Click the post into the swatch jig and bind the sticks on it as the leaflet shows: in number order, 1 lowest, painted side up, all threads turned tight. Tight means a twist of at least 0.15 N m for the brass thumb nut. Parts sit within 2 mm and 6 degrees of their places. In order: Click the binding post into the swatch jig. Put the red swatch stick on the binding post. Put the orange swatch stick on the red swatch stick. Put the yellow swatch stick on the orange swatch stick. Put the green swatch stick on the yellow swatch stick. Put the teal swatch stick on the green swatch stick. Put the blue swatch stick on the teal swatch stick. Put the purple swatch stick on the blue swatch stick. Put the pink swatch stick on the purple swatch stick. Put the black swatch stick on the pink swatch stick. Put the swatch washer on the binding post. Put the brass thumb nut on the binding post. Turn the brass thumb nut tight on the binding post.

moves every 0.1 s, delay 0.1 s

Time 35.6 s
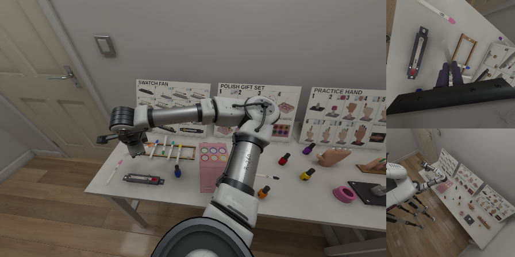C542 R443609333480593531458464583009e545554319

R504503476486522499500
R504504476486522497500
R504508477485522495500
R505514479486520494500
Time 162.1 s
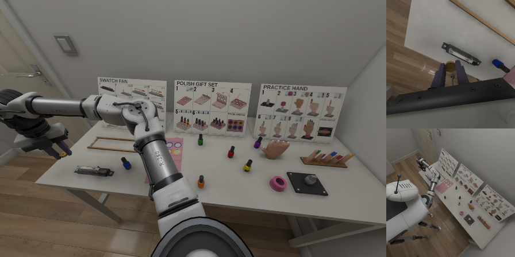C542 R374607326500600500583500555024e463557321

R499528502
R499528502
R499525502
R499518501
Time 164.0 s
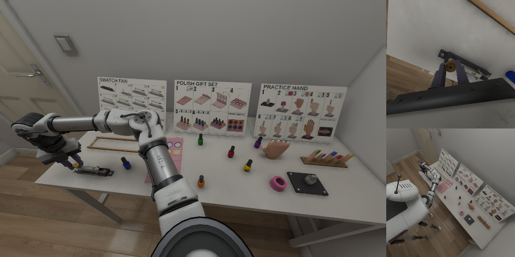C542 R374626326500600500583500555024e464568324

hold
R500501500
R500502500500500500510
R500502500
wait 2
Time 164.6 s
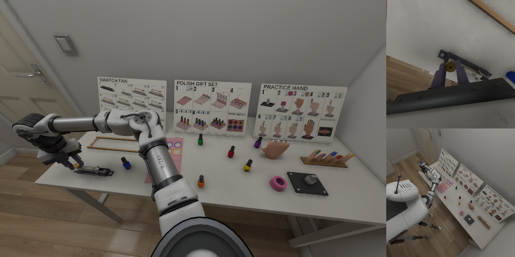C542 R374627327500600500583500555024e464568324

hold
hold
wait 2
R501498500500478500500
R501497501500457500500
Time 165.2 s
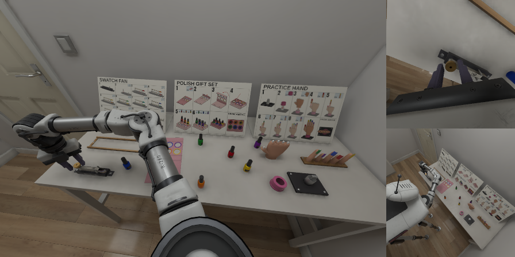C542 R374626327500600500581500559034e464568324

R500498501500449500500
R500500500500448500500
R500500499500448500500
R500500500500448500500
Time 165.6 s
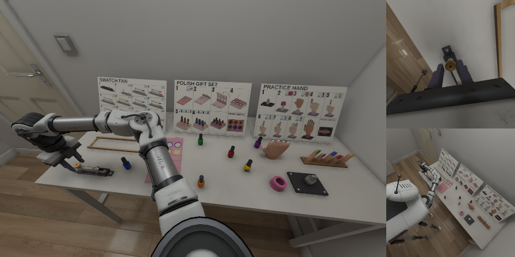C542 R374626327500600500517500598034e464569324

R500500500500448500500
R500500500500448500500
R500500500500448500500
R500500500499452500500
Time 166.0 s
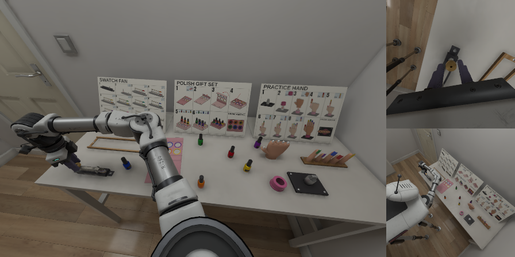C542 R374626327500600500442500582034e464570324

R500500500499470500500
hold
hold
hold
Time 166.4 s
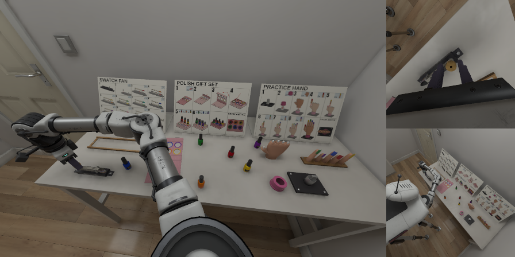C542 R374626327500600500417500556034e464571324

R500500501500478500500
R500500501500456500500
R500500501500449501500
R499500501500448501500
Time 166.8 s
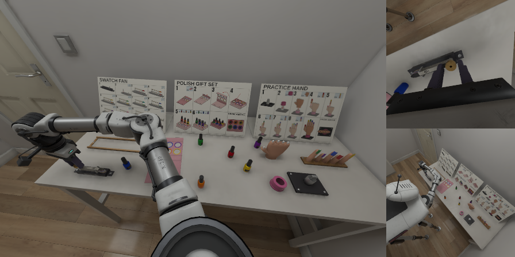C542 R374626327500600500401500517034e464571324

R499500500500448500500
R499500500500448500500
R500500500500448500500
R500500500500448500500
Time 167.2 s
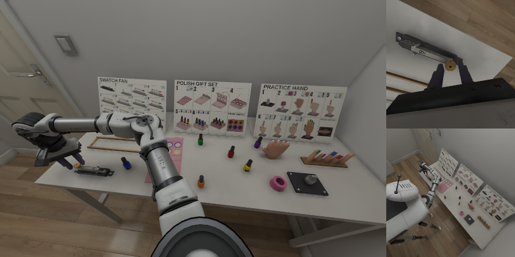C542 R374626327500600500419500442034e464572324

R500500500500448500500
R500500500500452500500
R500500500500470500500
hold
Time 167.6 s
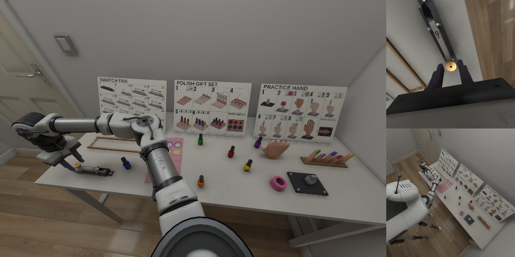C542 R374626327500600500477500403034e463572324

hold
hold
hold
R500500500500500500466
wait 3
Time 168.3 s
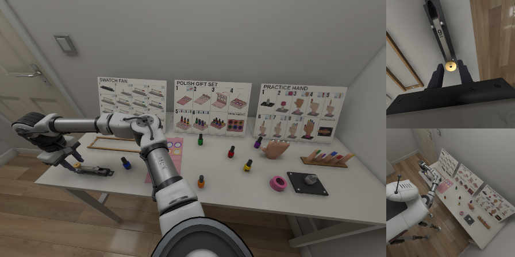C542 R374626327500600500481500402034e463572324

hold
R500500500
R500500500500504500500
R500501500500523500500
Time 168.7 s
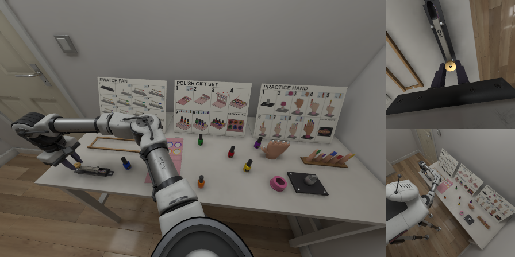C542 R374626327500600500480500402024e463572324

R500502501500543500500
R501502501500552500500
R501502501500554500500
R501502500500554499500e500502500
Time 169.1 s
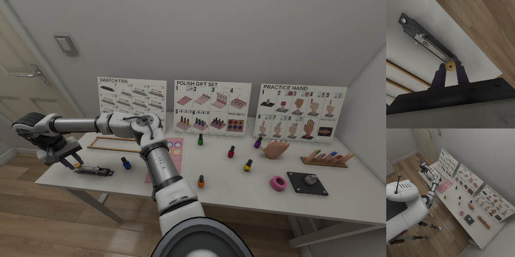C542 R374626327499600500426499433024e464572324

R501502500500554499500
R501502500500555500500
R501502500500555500500
R501502500500554499500
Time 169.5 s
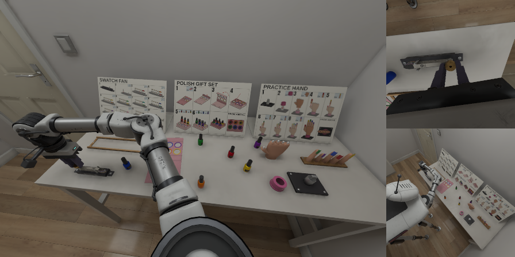C542 R374626327499600500400499509024e464572324

R501502500500554499500
R501502500500554500500
R501502499500554500500
R500502499500555499500
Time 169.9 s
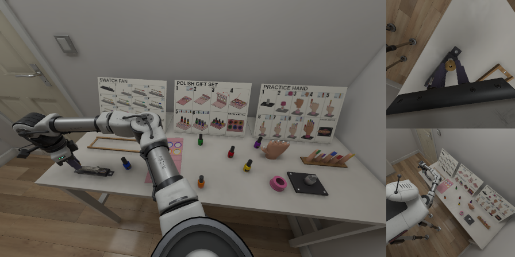C542 R374626327499600500439499579024e464570324

R500502499500555499500
R500502499500554500500
R500502499500554500500e499501500
R500502499499554500500
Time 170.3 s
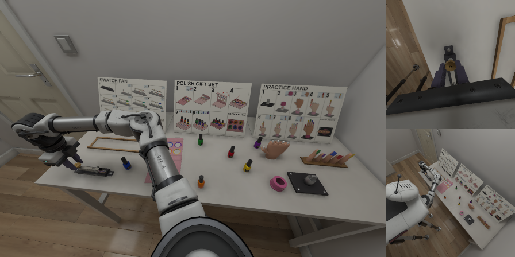C542 R374626327500600501516500599024e464569324

R500502499499554500500
R500502500500555500500
R500502500500555499500
R499502500500554499500
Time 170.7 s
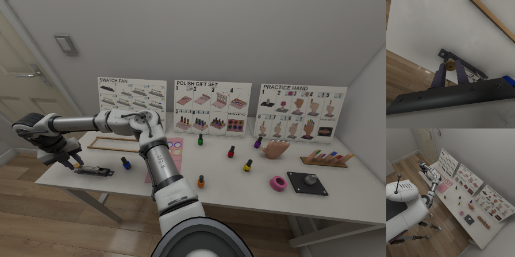C542 R374626327499600500584500555024e464568324

R499502500500554500500
R500502500500554500500
R500502500500554500500
R500502500500555500500
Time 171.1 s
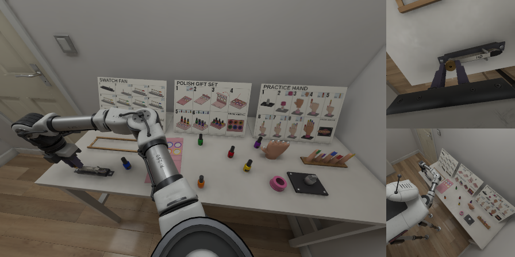C542 R374626327500600500597500476024e464566323

R500502500500555500500
R500502501500554499500e499499499
R500502501500550499500
R500502501500532500500
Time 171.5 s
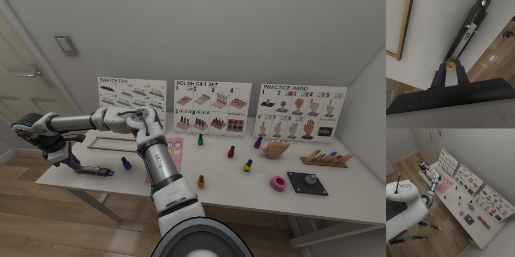C542 R374626327500600500549500413024e463564323

hold
R500502500
hold
R500502500500500500510
R500502500500500500508
hold
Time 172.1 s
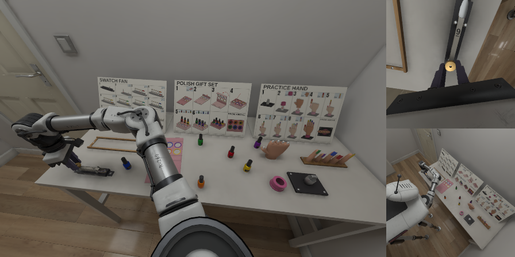C542 R374626327500600500532500405024e463564323

hold
R500500500500496500500
R500499500500477500500
R500498500500456500500
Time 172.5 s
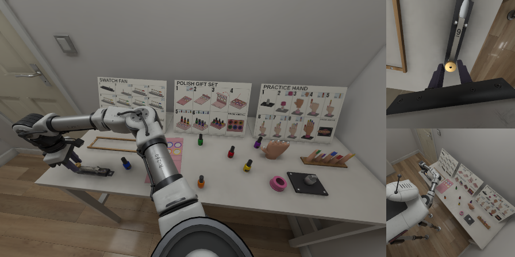C542 R374626327500600500534500406032e463564323

R500499500500447500500
R500500500500446500500
R500500499500446500500
R500499499500446500500
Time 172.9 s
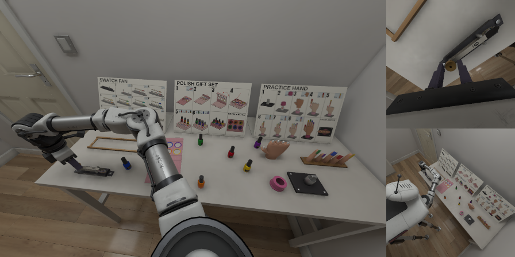C542 R374626327500600500588500452032e463566323

R501500500500446500500
R501501500500446500500
R500500500500446500500
R500499500500446500500
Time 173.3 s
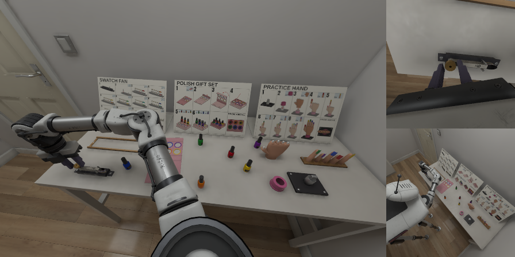C542 R374626326500600500595500532032e464567323

R500500501500446500500
R501501501499446500500
R501500500499446500500
R500500500500446500500
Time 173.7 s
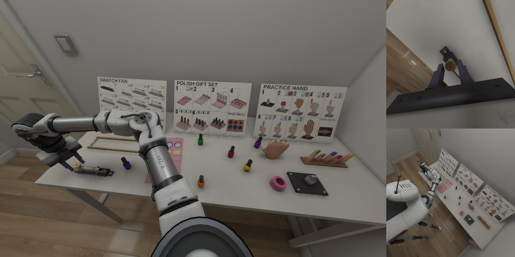C542 R374626327500600500541500591032e464569324

R500500500500445501500
R500500500500445500500
R500500501500446500500
R499500501500446500500
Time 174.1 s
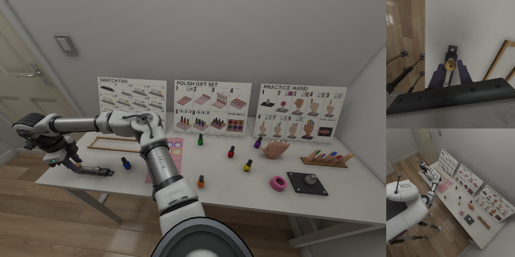C542 R374626327500600500461500592032e464570324

R500500501500446500500
R500500500500446500500
R500500500499446500500
R500500500499446500500
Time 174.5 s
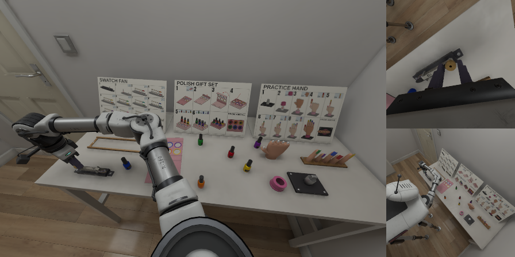C542 R374626327500600500406500534032e464571324

R499500500500446500500
R499500500500446500500
R499500500500446500500
R500500500500446500500
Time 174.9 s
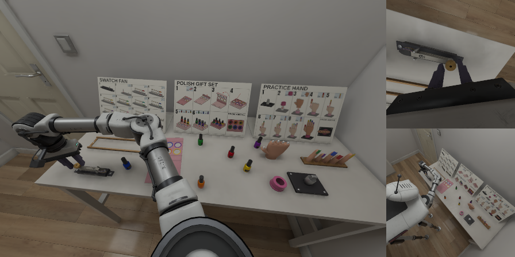C542 R374626327500600500411500455032e463572324

R500500500500446500500
R500500500500449500468
R500500500500468500500
hold
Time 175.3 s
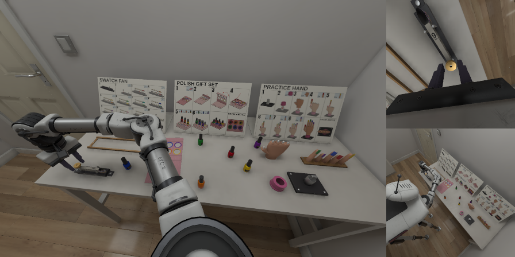C542 R374626327500600500470500405032e463572324

hold
R500500500
R500500500500500500500
R500500500500504500500
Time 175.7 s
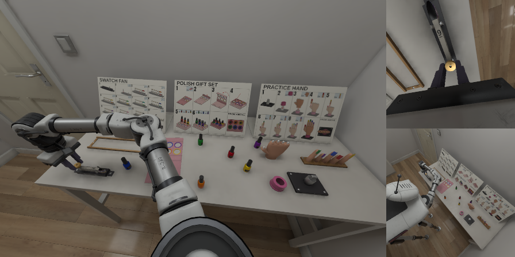C542 R374626327500600500479500402024e463572324

R500501500500523500500
R500502500500543500500e500503500
R501502500500552500500
R501502500500554500500
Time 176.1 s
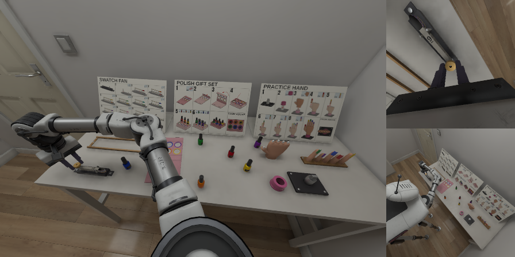C542 R374625327500600500440500420024e463572324

R501502500500555500500
R501502500500555500500
R501502500500554500500
R501502500500554500500
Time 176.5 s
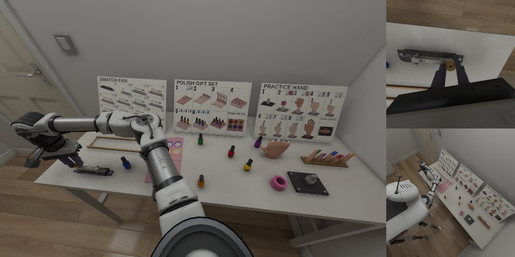C542 R374625327500600500401500490024e464571324

R501502500500554499500
R500502500500555499500e500503500
R501502500500555500500
R501502500500554500500
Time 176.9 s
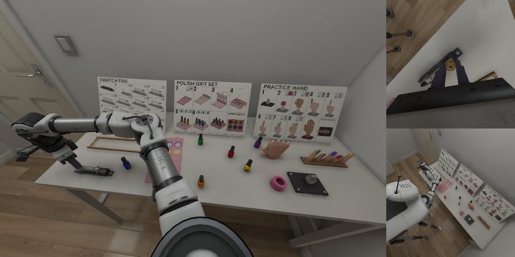C542 R374626327500600500425500566024e464572324

R500502500500554500500
R500502500500555499500
R500502499500555499500
R500502500500554500500
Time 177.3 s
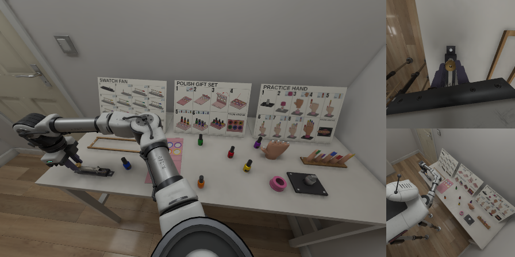C542 R374626327500600500497500600024e464571324

R500502500500554500500
R500502500500554499500
R500502500500554499500
R500502500500555499500
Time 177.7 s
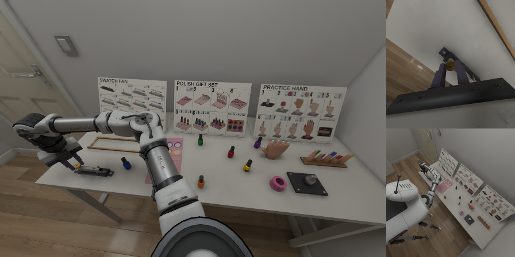C542 R374626327500600500571500570024e464570324

R500502500500555499500
R500502500500554499500
R500502500500554500500
R500502500500554500500
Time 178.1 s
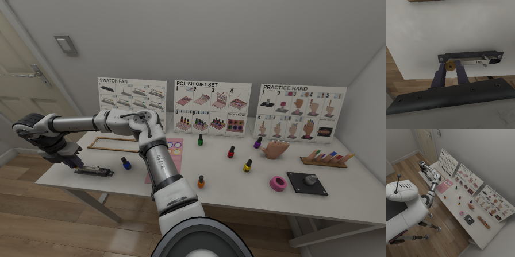C542 R374626327500600500600500496024e464568324

R500502500500554499500
R500502500500555499500
R500502500500555499500
R500502500500550500500
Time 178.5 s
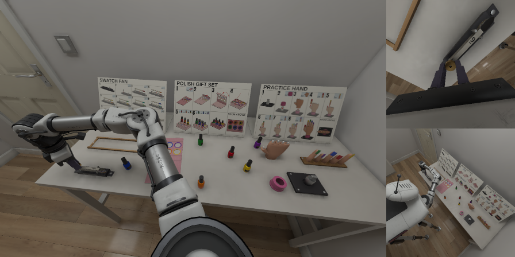C542 R374626327500600500564501423024e464565323

R500502500500531500500
R500502500499511500500
hold
hold
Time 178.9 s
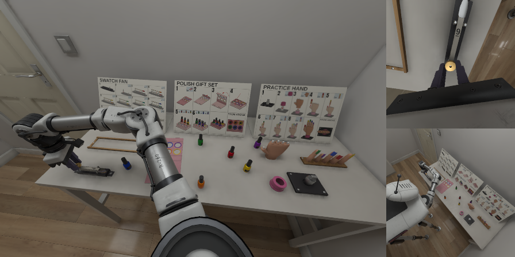C542 R374626327500600500531500405024e463564323

R500502500500500500510
R500502500500500500508
hold
hold
hold
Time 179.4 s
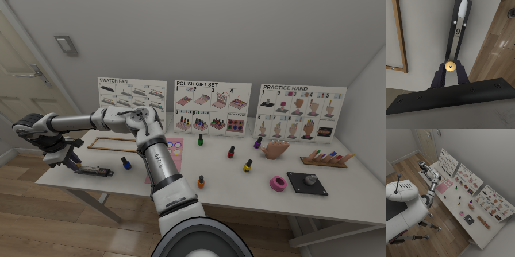C542 R374627327500600500531500405031e464564323

hold
R500500500500487500500
R500499500500465500500e499507501
R500498500500451500500
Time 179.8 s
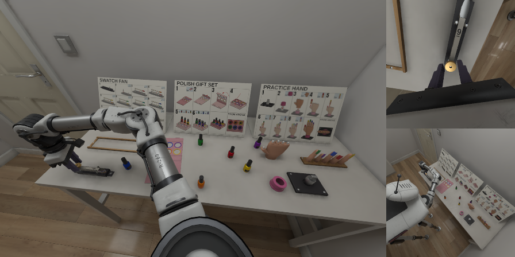C542 R374627327500600500538500408032e464564323

R500499499500447500500
R500500499500446500500
R500501500500445500500
R500500500500446500500
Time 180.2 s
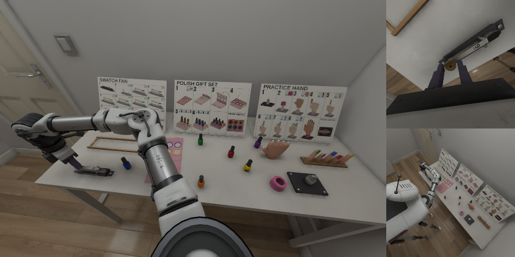C542 R374626327500600500592500461032e464567323

R501499500500446500500
R501500500500446500500
R501500500500446500500
R500500500500445500500
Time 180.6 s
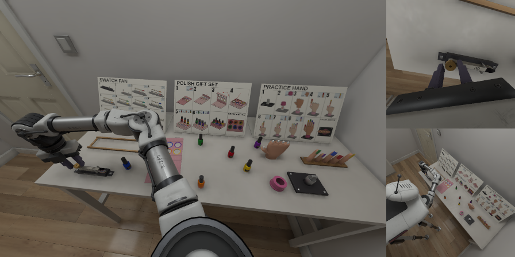C542 R374626327500600500591500541032e464568324

R500500500500445500500
R500500500500446500500
R500500500499446500500
R500500501499446500500
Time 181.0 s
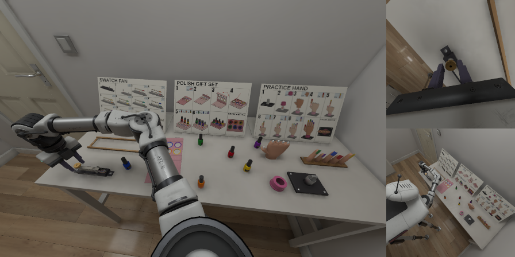C542 R374626327500600500532500595032e464569324

R500500501500446501500
R500500501500446501500
R500500500500446500500
R500500500500446500500
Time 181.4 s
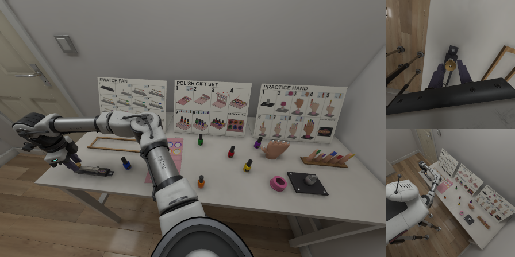C542 R374626327500600500453500588032e464570324

R500500500500445500500
R500500501500445500500
R499501500500446500500
R499501500500446500500
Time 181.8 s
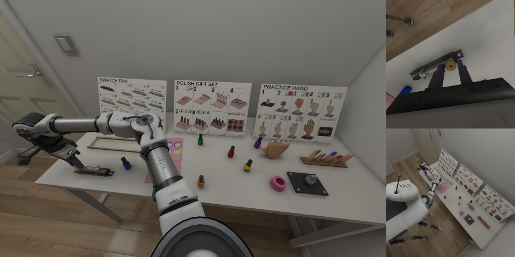C542 R374626327500600500403500525032e464571324

R500500500500446500500
R500499500500446500500
R500500500500446500500
R499500500500446500500
